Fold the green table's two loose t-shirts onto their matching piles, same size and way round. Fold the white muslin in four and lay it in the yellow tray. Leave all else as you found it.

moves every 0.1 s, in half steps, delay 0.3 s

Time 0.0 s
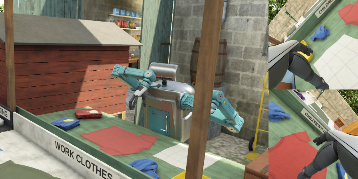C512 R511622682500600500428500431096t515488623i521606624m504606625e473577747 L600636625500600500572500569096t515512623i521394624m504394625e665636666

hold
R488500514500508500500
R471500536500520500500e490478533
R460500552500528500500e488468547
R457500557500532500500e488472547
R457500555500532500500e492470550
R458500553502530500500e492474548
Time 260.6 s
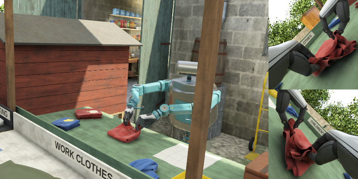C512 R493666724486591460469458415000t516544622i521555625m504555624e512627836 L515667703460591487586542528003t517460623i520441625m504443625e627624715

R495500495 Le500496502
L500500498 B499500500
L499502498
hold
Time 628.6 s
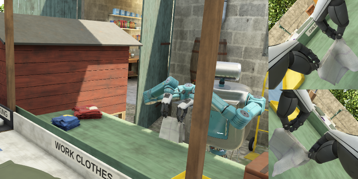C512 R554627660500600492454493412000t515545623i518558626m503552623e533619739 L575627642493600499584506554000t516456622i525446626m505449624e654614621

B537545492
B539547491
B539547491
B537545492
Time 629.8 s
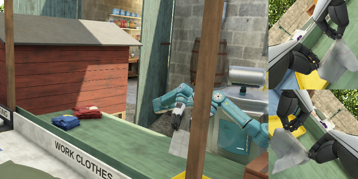C512 R564627605499600493448494415000t515545623i518558626m503552623e547619686 L583628586493600500587506549000t516456622i525446626m505449624e661614561

hold
hold
hold
R500500500 L500500500
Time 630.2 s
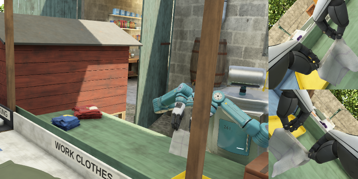C512 R563627606499600493448493415000t515545623i518558626m503552623e547619686 L583627587493600500587506548000t516456622i525446626m505449624e661614560

hold
hold
hold
hold
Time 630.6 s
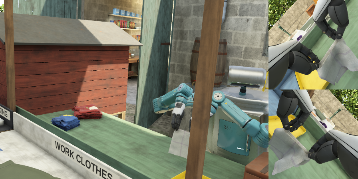C512 R563627606499600493448493415000t515545623i518558626m503552623e547619685 L583627586493600500587506548000t516456622i525446626m505449624e661614560

hold
hold
hold
hold
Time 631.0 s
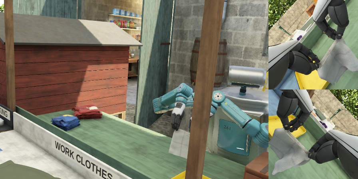C512 R563627606499600493448494415000t515545623i518558626m503552623e547619685 L583627586493600500587506548000t516456622i525446626m505449624e661614560

hold
hold
hold
hold
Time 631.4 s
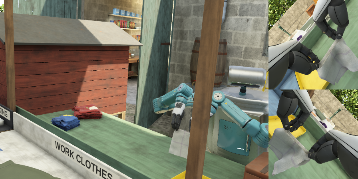C512 R563627606499600493448494415000t515545623i518558626m503552623e547619685 L583627586493600500587506548000t516456622i525446626m505449624e661614560

hold
R502500499 L502500499
R511500490 L511500490e514492487
R519502480 L521502481e527484474
R524504477 L525502475500498500500e534478469
R524504477500498500500 L525502475e534478471
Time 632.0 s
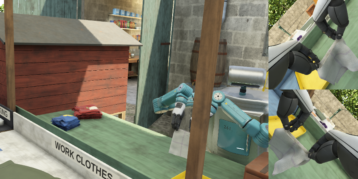C512 R564627605499600493448493415000t515545623i518558626m503552623e547619685 L583628586493600500587506548000t516456622i525446626m505449624e661615560

R524502477 L524502477e536478472
R525504475 L527502476e535478474
R525502475 L527502476e534488478
R524502477 L527502476500498500500
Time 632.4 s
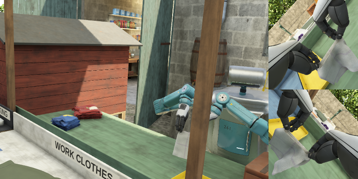C512 R569628600499600493449493414000t515545623i518558626m503552623e548619679 L588628581493600500587506549000t516456622i525446626m505449624e667610554

R524504477500498500500 L524502477
R524504477 L524504477
R524502477 L524504477
R524502477e506488475 L525502475
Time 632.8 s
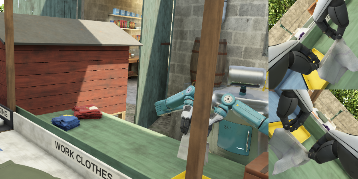C512 R574628595499600493449493414000t515545623i518558626m503552623e550619672 L594628576493600500586506550000t516456622i525446626m505449624e675608549

R525502475e503478480 L527502476500498500500
R525504475500498500500e506482477 L526502478
R524502477 L524502477
R524502477 L525502475
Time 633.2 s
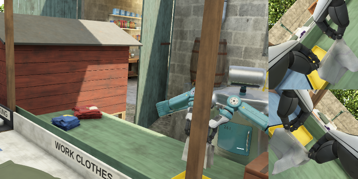C512 R580629590499600493450493414000t515545623i518558626m503552623e552618665 L599629571493600500586506550000t516456622i525446626m505449624e681610546

R524504477 L527502476
R524504477 L526502478500498500500
R522502477500498500500 L524502477
R522502477 L525502475
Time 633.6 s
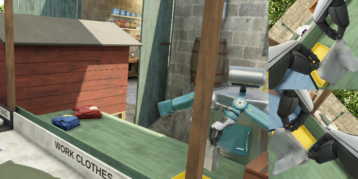C512 R585630585500600493451494413000t515545623i518558626m503552623e554616660 L605630566493600500586506551000t516456622i525446626m505449624e687611543

R525504475 L525504475
R524504477 L524502479e532496494
R514502487 L515500487
L505500495
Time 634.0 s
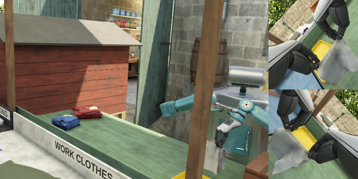C512 R590630579500600493451494413000t515545623i518558626m503552623e557615654 L610630561493600500585506552000t516456622i525446626m505449624e694612541

hold
hold
hold
hold
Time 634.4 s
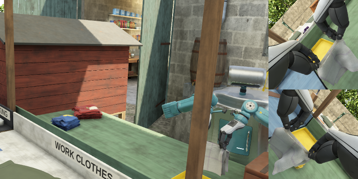C512 R593631577500600493451494413000t515545623i518558626m503552623e559615650 L612631558493600500586506551000t516456622i525446626m505449624e698612541

hold
hold
hold
hold
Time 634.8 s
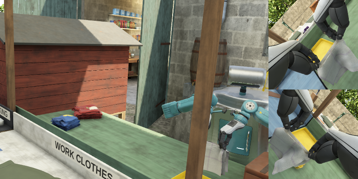C512 R593631577500600493451494413000t515545623i518558626m503552623e559615650 L612631558493600500585506551000t516456622i525446626m505449624e698612541

hold
hold
R500510500 L500512500
R500522500 L500524498
R498528500 L499528498
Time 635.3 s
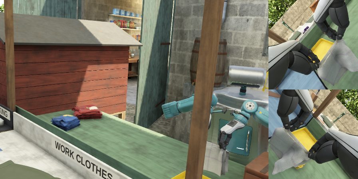C512 R593631577500600493451494413000t515545623i518558626m503552623e559615650 L612631558493600500585506551000t516456622i525446626m505449624e698612541

R499526498 L499524498
R497520497 L499520498
R495518497 L497518495
R490514491 L492514490
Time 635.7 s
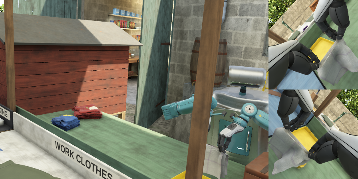C512 R592635577500600493451494413000t515545623i518558626m503552623e559618651 L612635558493600500586506551000t516456622i525446626m505449624e699614541

R485512484 L485512484
R477510476 L477510476
R470508470 L470508470
R467508467 L469508466
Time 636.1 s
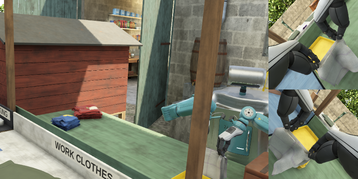C512 R591639575500600493451494413000t515545623i518558626m503552623e559620652 L611639556493600500586506551000t516456622i525446626m505449624e699616541

R467508467 L469510466
R469510468 L469512468
R469512468 L471514468
R469516468 L471516468
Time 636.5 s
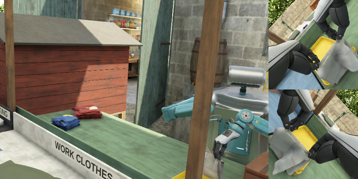C512 R585641569500600493451494413000t515545623i518558626m503552623e559620651 L604641550493600500586506551000t516456622i525446626m505449624e696617542

R470518470 L471516468
R470518470e503498495 L471518468
R472518472 L474518471
R476520473 L476520473500498500500
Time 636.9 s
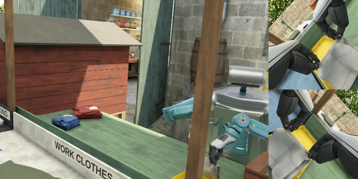C512 R578644562500600493451494413000t515545623i518558626m503552623e561621650 L598644543493600500586506551000t516456622i525446626m505449624e692618543

R477522476 L478522474
R477524478 L479524476
R479526478 L479524478e486502505
R481526479 L481526477e486500505
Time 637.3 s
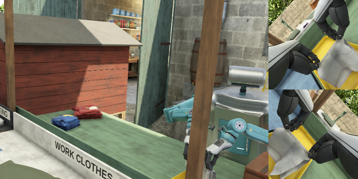C512 R572648556500600493451494413000t515545623i518558626m503552623e562621648 L592648537493600500585506552000t516456622i525446626m505449624e688619544

R481526479 L481526477
R480526481 L482526479
R480526481 L482526481498500501500
R480526481498500501500 L482524481
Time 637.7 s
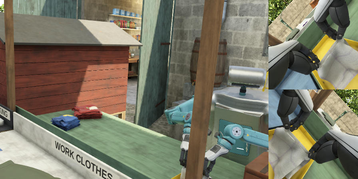C512 R568653551500600493451494413000t515545623i518558626m503552623e564622646 L587653532493600500585506552000t516456622i525446626m505449624e684620546

R482526481 L482526479
R482526483 L484526482500500502500
R482526483498500501500 L484524482
R483524484 L486524482
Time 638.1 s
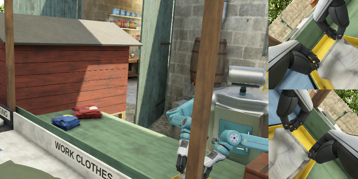C512 R563659547500600492451493413000t515545623i518558626m503552623e566624644 L583659528493600499585507552000t516456622i525446626m505449624e680621548

R485524484 L485524484
R485524486 L485522484
R487522486 L487520485
R487522486 L489520485
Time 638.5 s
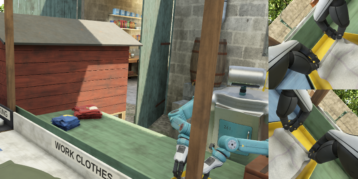C512 R560664543499600491452492413000t515545623i518558626m503552623e569625641 L579664524492600500585507552000t516456622i525446626m505449624e676623551

R488520489 L489520487
R491512494 L494514492
L499504498
hold
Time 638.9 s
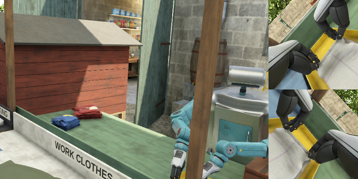C512 R557669540499600491452492413000t515545623i518558626m503552623e572626638 L577669521492600500585507552000t516456622i525446626m505449624e672624554

hold
R493510494 L496508493498500501500
R488518489 L489518487
R487520486498500501500 L487522485
R486518488 L489518487500500502500
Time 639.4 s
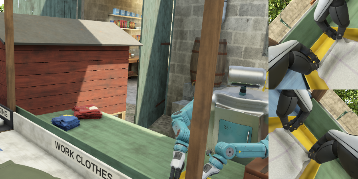C512 R556670539499600491452492413000t515545623i518558626m503552623e573626638 L576670521492600499585508552000t516456622i525446626m505449624e670624555

R488516489498500501500 L490516489497500503500
R490514489498500501500 L490516489
R490514491498500501500 L490514489
R491512494498500501500 L492512492500500502500
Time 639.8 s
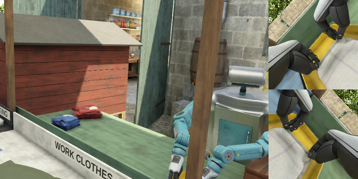C512 R554674537499600490452491413000t515545623i518558626m503552623e577626634 L573674518490600499585509552000t516456622i525446626m505449624e666624558

R495506497
hold
R498502500 L500502498
hold
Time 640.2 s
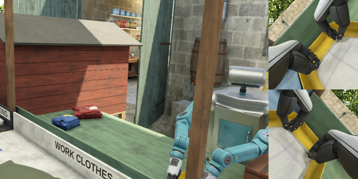C512 R552677535498599489452489413000t515545623i518558626m503552623e581625632 L571677516489599497585511552000t516456622i525446626m505449624e661623562

hold
R499500498 L499502498500500502500i494518492
R497500497t503514494i502484494m501497499 Lt501485494i495514494m500504498
R497500495498500501500t501501499i503493497m501502500e500492498 L497500497498500501500t499498499i495505497m500498500
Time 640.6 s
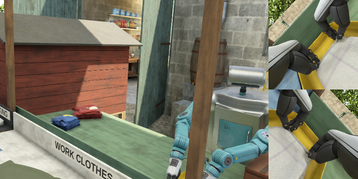C512 R551677534498599488452489413000t515545623i518558626m503552623e581625631 L571677516489599497585511552000t516456622i525446626m505449624e661623562

Rt500492501i502499499m501505501e498492500 L497500497t498506502i494497500m500495501
R497500497t499488502i501502500m500507502 L497500497t499511502i497494499m500491501
R499498496498500500500i501502500 L496500499500500502500i498497500m500495501
R499498496498500501500t500492501i501505500m500505501 L496498499t500510501i499494500m500494501
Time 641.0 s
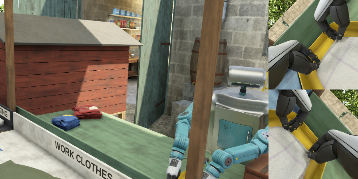C512 R551677534497599488452488413000t516545623i520558626m504553624e582624631 L571677515488599497585512552000t516456623i524446626m504448624e661623563

R499498498498500501500t500497500i500502500m500502500 L496498499500500502500t500506500i500498500m500498500
R499498498t500496500i500504500m500504500e493494502 L496496499t500508500i500496500m500496500
R499498498498500501500t500498500i500502500m500502500e491492502 L499496498498500501500t500505500i500498500m500498500
R498492500t500498500i500503500m500502500 L499492498498500501500t500502500i500497500m500497500
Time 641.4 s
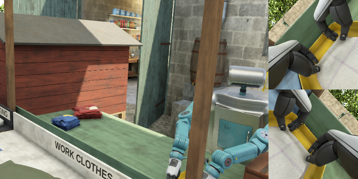C512 R550677533496599487452486413011t515533625i521559625m504560626e582623630 L570677515487599496584513552011t515466624i521441626m504440626e659623564

R500486500498500501500m500501500 L500488500499500504500t500499500
R500482500498500501500t500499500m500501500 L500482502499500504500
R498476500498500501500t500499500m500501500 L500478498i500499500
R500472498498500501500 L498472500498500501500
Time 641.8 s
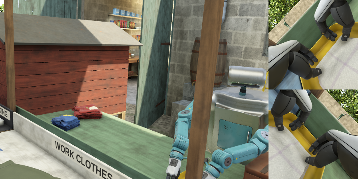C512 R550676533495599485452485414018t515530624i521563625m504563626e580622631 L570676514486599495584515552021t515473624i521437625m504437626e660623563

R500470500t500498500i500501500m500502500 L498468500497500503500t500501500i500498500m500499500
R501470502498500500500 L504470501500500502500i500499500
R505468505t500498500i500502500m500502500 L507468506t500502500i500498500m500498500
R509468513502500499500 L512466511500500498500
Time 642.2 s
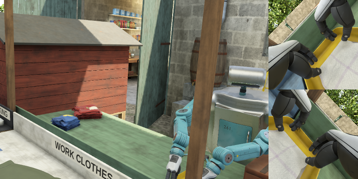C512 R550671532494598483452482414020t515529624i521564625m504564626e577621633 L569671514484598494584517551021t515472624i521436625m504436625e663623560

R514466518t500498500i500502500m500502500 L517466515t500502500i500498500m500498500
R519464523i500502500 L522464518502500499500e536488472
R522460528t500498500i500502500m500502500 L527462523t500502500i500498500m500498500
R526458535502500499500 L532458529502500499500
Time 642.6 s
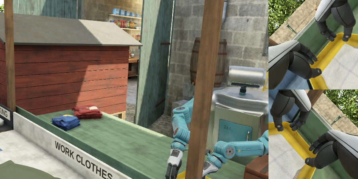C512 R551664534495598483452483414024t515527624i521566625m504566626e573618635 L571664515483598493584518552024t515473624i521434625m504434626e667622556

R528458538t500498500i500502500m500502500 L535458531t500502500i500498500m500498500
R531456541502500499500 L537456532500500498500
R530458538 L537458532501500496500
R519474525502500499500 L524472520
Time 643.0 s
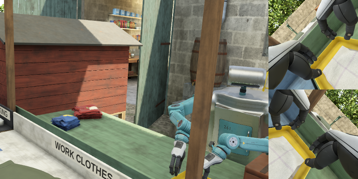C512 R556656540495599484452483414028t515526624i521568625m504568626e566616642 L577655520484599494584517552028t515475624i521432625m504432626e676620550

R506492508
hold
hold
hold
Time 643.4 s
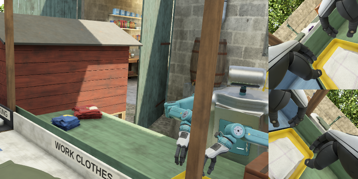C512 R562647548495599485452484414030t515524624i521570625m504570626e561613647 L584647526485599494584515552031t514476624i521430625m504430626e683618546

hold
L500500500
L500500502
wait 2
L500500500
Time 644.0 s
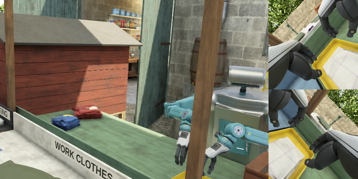C512 R562647547496599485452485414030t515524624i521570625m504570626e561613647 L584647526486599495584515552031t514476624i521430625m504430626e683618546

hold
R501498504t501497500i500503500m500503500e495492505 L502496500t501503500i500497500m500497500
R500492510 L506492501
R497488512t500495500i500504500m500504500 L508490502501500502500t500505500i500496500m500495500
R497490512499500498500t500496500i500503500m500503500 L509488504i500497500
R499490514t500495500i500504500m500504500 L510490502t500504500i500496500m500496500
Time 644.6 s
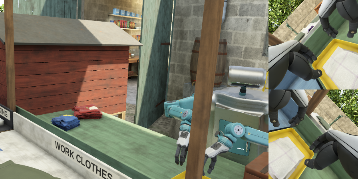C512 R562647548495599485452485414033t515523624i521571626m504571626e561613647 L584647527486599495584515552033t515477624i521429625m504429626e683618546

R499490514t500496500i500504500m500504500 L507488504t500504500i500496500m500497500
R499488512t500496500i500504500m500504500 L509488504t500504500i500496500m500496500
R497488512t500496500i500504500m500504500 L510488502t500504500i500496500m500496500
R497488514t500496500i500504500m500504500 L510490502t500504500i500496500m500496500
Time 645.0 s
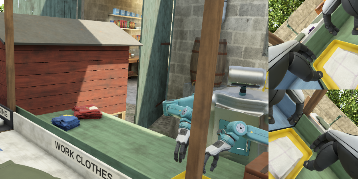C512 R561645551496599485452485414043t515518624i521576626m504576626e559612650 L586644527485599495584515552043t515482624i521424625m504424626e685618545

R497488514t500495500i500504500m500504500 L508490502t500505500i500496500m500496500
R499488514i500504500m500503500 L507490504502500500500i500496500m500496500
R499488512500498500500t500495500i500504500m500504500 L509488504t500505500i500496500m500496500
R499490512i500504500m500504500 L509488504i500496500m500496500
